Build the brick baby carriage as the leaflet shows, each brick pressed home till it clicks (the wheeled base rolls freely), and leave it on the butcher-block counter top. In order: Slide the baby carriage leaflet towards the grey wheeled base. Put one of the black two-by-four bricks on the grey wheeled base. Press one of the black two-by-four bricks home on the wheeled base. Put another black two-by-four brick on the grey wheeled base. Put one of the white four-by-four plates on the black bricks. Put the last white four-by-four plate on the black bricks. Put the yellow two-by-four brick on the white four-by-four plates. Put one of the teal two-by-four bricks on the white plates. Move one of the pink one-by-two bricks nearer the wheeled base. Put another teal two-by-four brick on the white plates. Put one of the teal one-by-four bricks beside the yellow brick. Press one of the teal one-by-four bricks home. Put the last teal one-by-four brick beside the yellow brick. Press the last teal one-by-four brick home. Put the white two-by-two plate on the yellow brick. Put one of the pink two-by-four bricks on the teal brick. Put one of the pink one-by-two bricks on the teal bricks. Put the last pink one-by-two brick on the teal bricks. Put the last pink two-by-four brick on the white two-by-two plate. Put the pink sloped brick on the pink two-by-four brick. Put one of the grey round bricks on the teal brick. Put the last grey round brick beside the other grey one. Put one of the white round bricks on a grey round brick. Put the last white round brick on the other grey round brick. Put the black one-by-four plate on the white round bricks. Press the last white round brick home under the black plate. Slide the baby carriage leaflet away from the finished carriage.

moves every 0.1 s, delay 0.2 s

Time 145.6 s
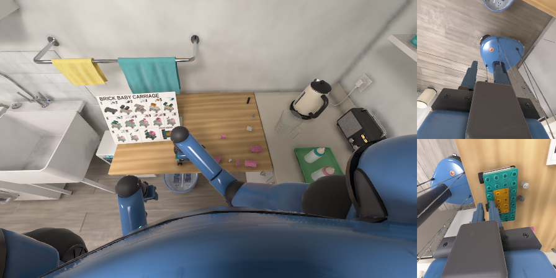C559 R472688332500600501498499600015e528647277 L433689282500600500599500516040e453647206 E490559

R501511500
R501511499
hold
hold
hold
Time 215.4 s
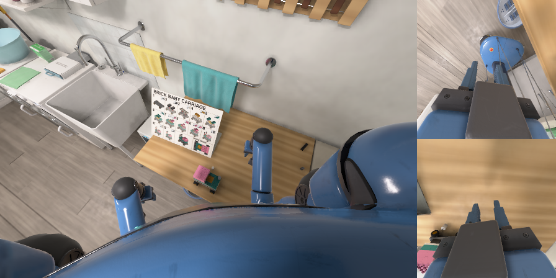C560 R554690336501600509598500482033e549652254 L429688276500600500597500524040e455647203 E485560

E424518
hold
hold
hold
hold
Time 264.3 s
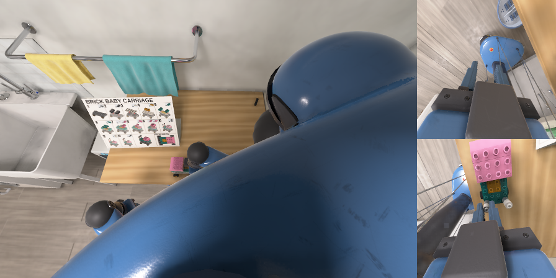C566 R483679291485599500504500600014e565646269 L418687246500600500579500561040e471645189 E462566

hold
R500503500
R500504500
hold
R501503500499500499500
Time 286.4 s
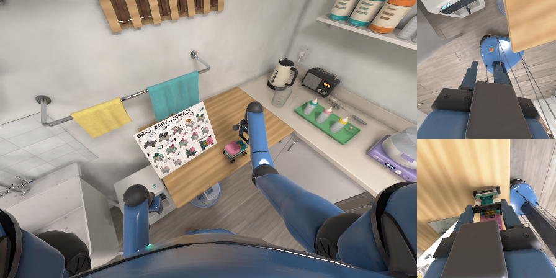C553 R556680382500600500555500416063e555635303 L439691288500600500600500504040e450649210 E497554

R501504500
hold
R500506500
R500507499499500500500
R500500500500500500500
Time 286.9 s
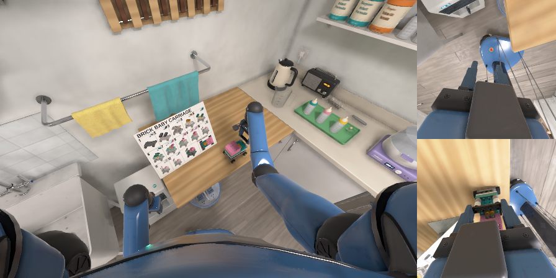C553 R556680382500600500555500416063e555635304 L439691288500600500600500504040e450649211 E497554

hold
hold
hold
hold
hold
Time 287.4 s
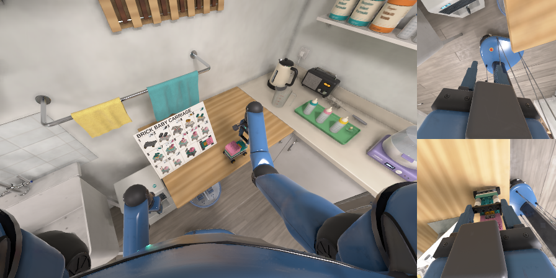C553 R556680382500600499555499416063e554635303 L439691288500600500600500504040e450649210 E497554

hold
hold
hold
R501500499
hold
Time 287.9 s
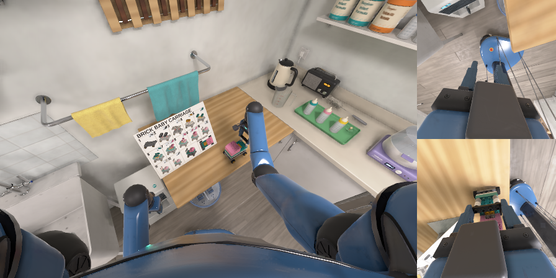C553 R556680382500600499555499416063e555635303 L439691288500600500600500504040e450649210 E497554

hold
hold
R500499500499500500500
hold
hold
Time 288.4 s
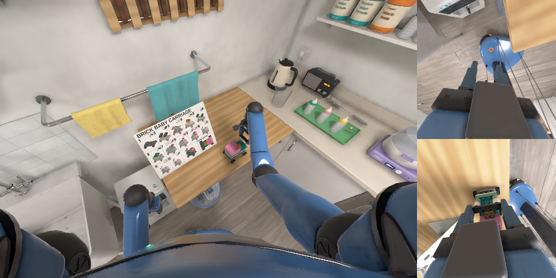C553 R556680382500600500555500416063e555635303 L439691288500600500600500504040e450649210 E497554

hold
hold
R499499500501500500500
R499499500502500500500
hold
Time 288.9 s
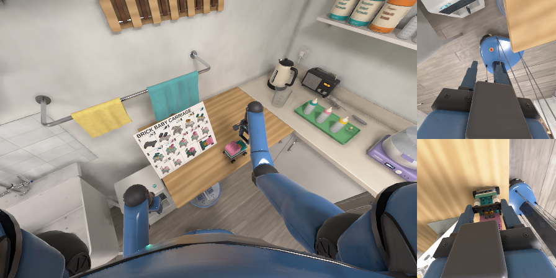C553 R556680382500600499555499416063e555635303 L439691288500600500600500504040e450649210 E497554

hold
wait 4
R501500499
hold
hold
hold
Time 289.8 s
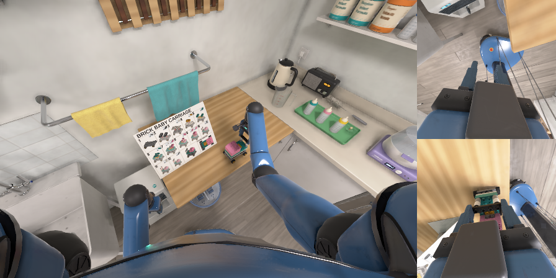C553 R556680382500600500555500416063e555635303 L439691288500600500600500504040e450649210 E497554

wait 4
R500500501
R500501501
R500501500
R500501499
R500502499
hold
R500503500
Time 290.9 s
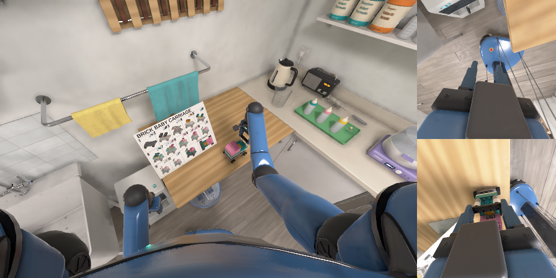C553 R556680382500600501555500416063e555635303 L439691288500600500600500504040e450649210 E497554

hold
R500504500499500501500
R500505500
R500505500
hold
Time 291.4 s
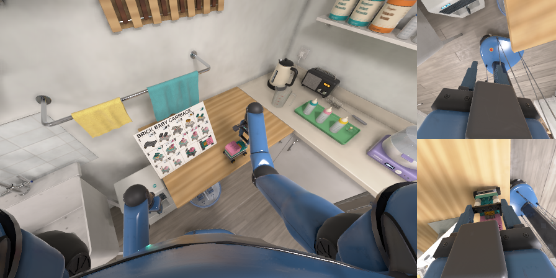C553 R556681382500600500555500416063e555635303 L439691288500600500600500504040e450649211 E497554

hold
hold
hold
hold
R500504500500500500514
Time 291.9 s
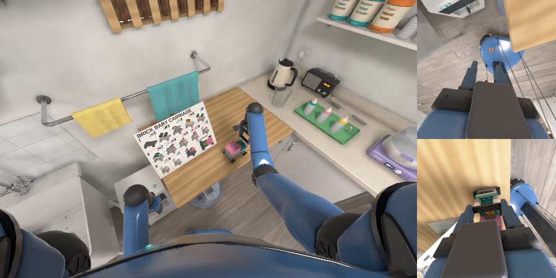C553 R556681382499600500555500416063e555635304 L439691288500600500600500504040e450649211 E497554

R500503500500500500512
hold
hold
R500502500
hold
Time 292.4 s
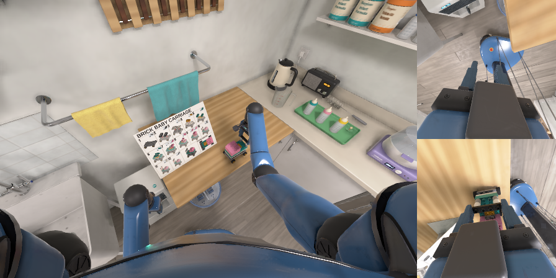C553 R556682382500600500555500416071e555635303 L439691288500600500600500504040e450649211 E497554

R500498499
R500491499
R500485499 L499499501500500500506
R500484495500498500500 L493493511502502499500
R500486487500495500500 L487486523505503498500
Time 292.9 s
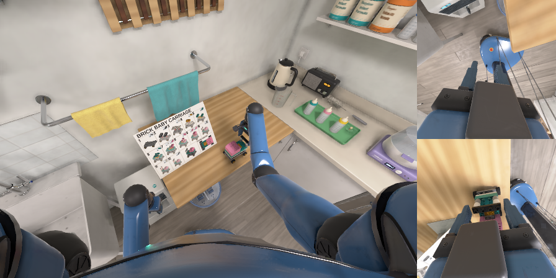C553 R556681382499600500555500416075e555635303 L439690288500600500600500504040e450649210 E497554

R501493474502491500500 L480480535511506497500
R501500462504487499500 L476476544516510495500
R500503455506485499500 L475474549521513491500
R500504454507485499500 L475474551526516487500
R500504462505487499500 L477476550529516484500
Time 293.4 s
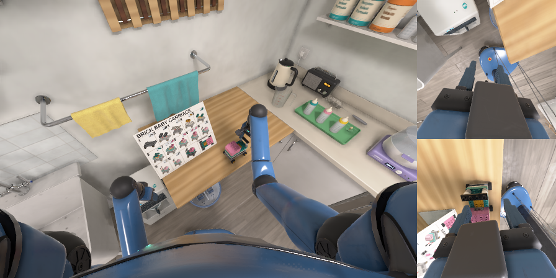C554 R557675370500600504566503425075e555642292 L431682302507599515600494494046e452652223 E497554

R500504471503490499500 L480478548529516481500
R500505472502490499500 L483480545527515477500
R500507466502488498500 L484480541526514474500
R501508456501486498500 L486480537523512472500
R501509447500483498500 L486481533520510471500
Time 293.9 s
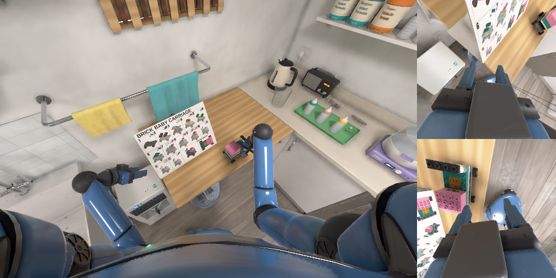C553 R556677351500599513582508443075e554652270 L420669330548570553586474457046e443655245 E497554

R501511442498481497500 L488483527516508473500
R501513440496481497500 L490487521511506477500
R501514441494482498500 L494497514506504484500
R501514442492482499500 L497505509503502491500
R501513447492483499500 L500506504
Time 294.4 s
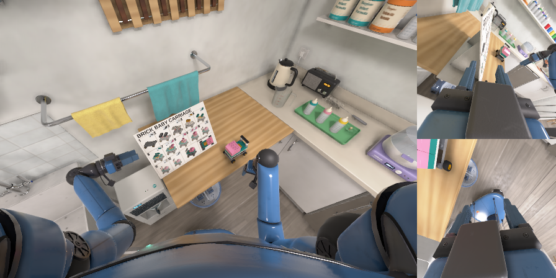C553 R556684318500599511597502476075e553654235 L412660348582514556555455430046e423649263 E497554

R501512454493485500500
R500509466496489500500
R500506478499493500500
R500503489
R500501497499499500500
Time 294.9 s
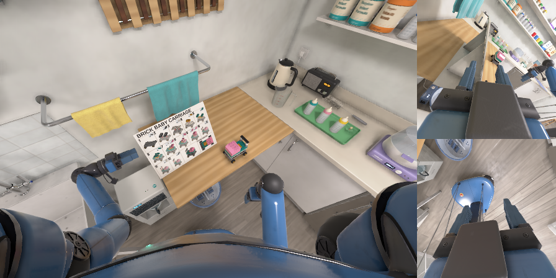C553 R556690295499600500600501501075e552650218 L411662349583509555552453429046e422649264 E497554

L500500501
hold
L501500501
L508500504
L515501508
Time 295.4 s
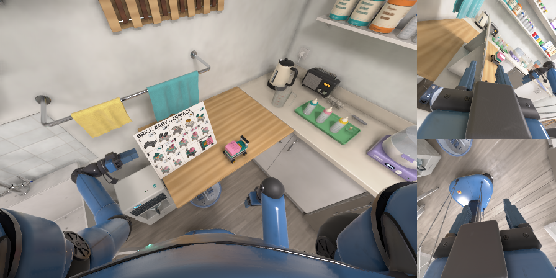C553 R556691292499600499600501505075e551649214 L412662349583509555552453429046e422649263 E497554

L521502512
L523503515
L520502514
L516501510
L509501505
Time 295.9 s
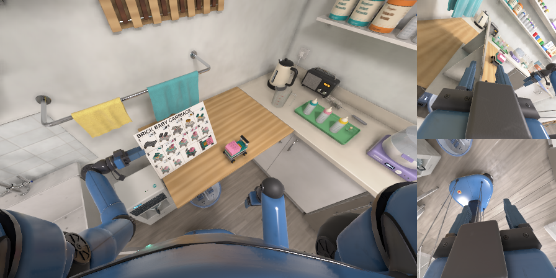C553 R556691292499600499600501505075e551649215 L420663355583509555552453429046e425650264 E497554

L502500501
hold
L499499500500499500460
L500500500500499500460
L501500500500500500460
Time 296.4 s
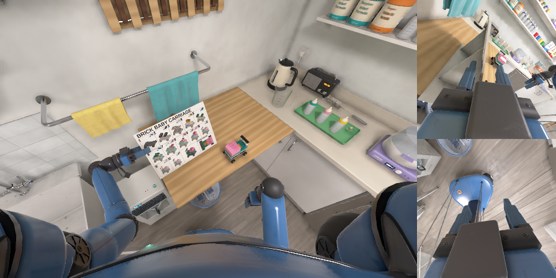C553 R556691292499600499600501504075e551649215 L424663357583509555552453429046e427650264 E497554

L500500500
L500500500500500500462
hold
hold
hold
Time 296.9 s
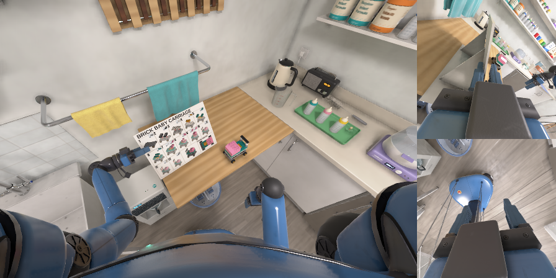C553 R556691292499600499600501504075e551649215 L424663357582509556553453429009e427650264 E497554

hold
hold
hold
hold
L505500504
L512500508
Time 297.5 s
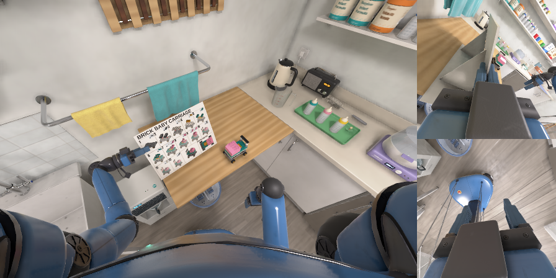C553 R556691292499600499600501504075e551649215 L424663357582509556553452430007e427650264 E497554

L520500514
L527500518502501500500
L532500522
L535500525
L536501525501500501500
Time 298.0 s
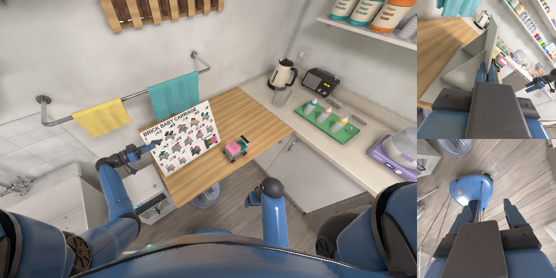C553 R556691292500600500600501504075e551649215 L434663364583509555552452429007e430650267 E497554

L535500524
L535500524
L536500525501501501500
L536500525
L535500525
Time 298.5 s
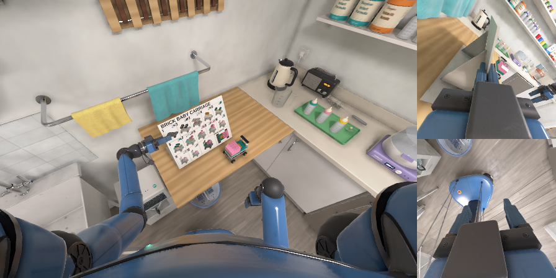C553 R556691292500600499600501504075e551649215 L452663376584509554551452429007e434649271 E497554

L535500524501500501500
L535500524
L535500524
L535500524501501501500
L535500524
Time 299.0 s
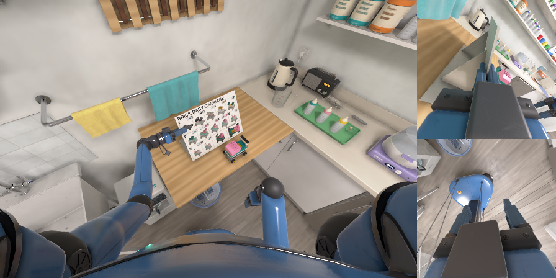C553 R556691292500600499600501504075e551649215 L472663390584509553550452428007e438645281 E497554

L534501524
L531501522
L527500519
L521500514
L514500509501501501500
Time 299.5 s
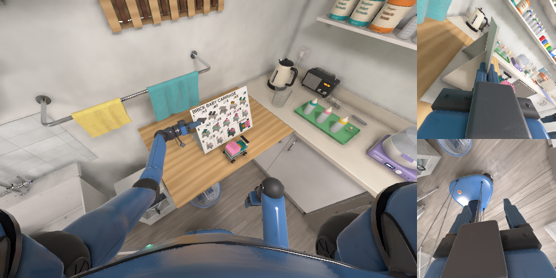C553 R556691292500600499600501504075e551649215 L491663402585508552549452427007e444638294 E497554

L506500504
hold
hold
L500501500501499501533
hold
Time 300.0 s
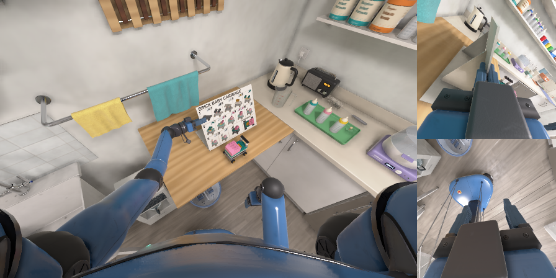C553 R556691292499600499600501504075e551649215 L498663407585508551548452427007e446633300 E497554

L500500500501500501500
hold
L500500500
hold
L498499498
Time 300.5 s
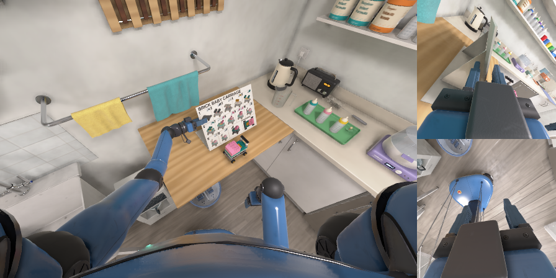C553 R556691292499600499600501504075e551649215 L497663407585509552549453427037e446633300 E497554

L489498493
L479496487
L473488483
L472480483500500500530
L479478487
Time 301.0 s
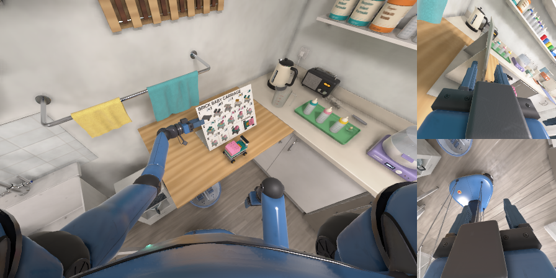C553 R556691292499600499600501504075e551649215 L491662403585509552549453427040e444637296 E497554

L487480491
L494488496
hold
hold
hold
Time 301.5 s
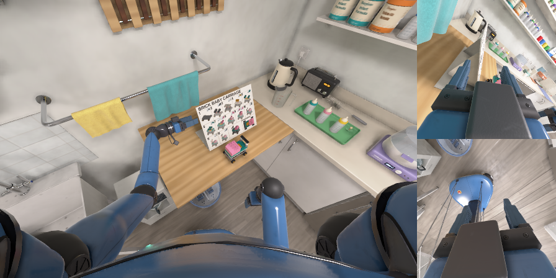C553 R556691292499600499600501504075e551649215 L483653398585509552550453427070e441642288 E497554

hold
hold
hold
hold
hold
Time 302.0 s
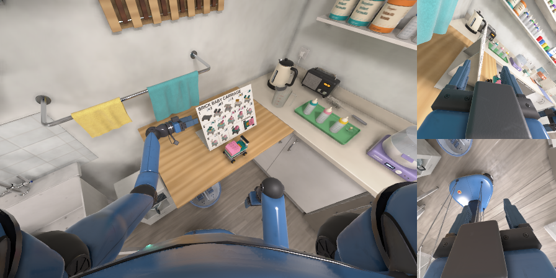C553 R556691292499600499600501504075e551649215 L483653398585509552549453427070e441642288 E497554

hold
hold
hold
hold
hold
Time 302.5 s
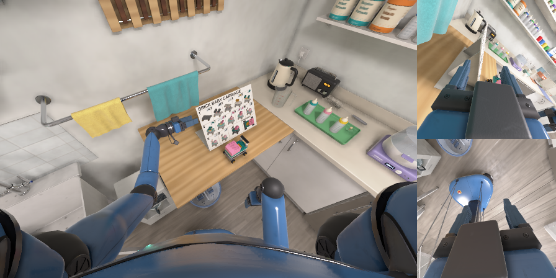C553 R556691292499600499600501504075e551649215 L483653398585509552549453427070e441642288 E497554

hold
hold
hold
hold
hold
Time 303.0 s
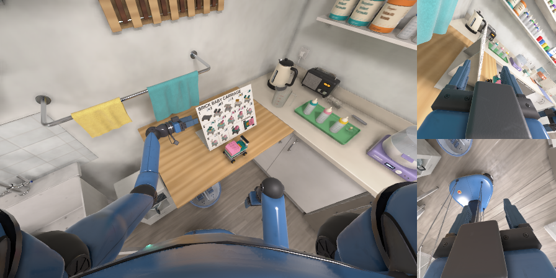C553 R556691292499600499600501504075e551649215 L483653398585509552549453427070e441642288 E497554

done
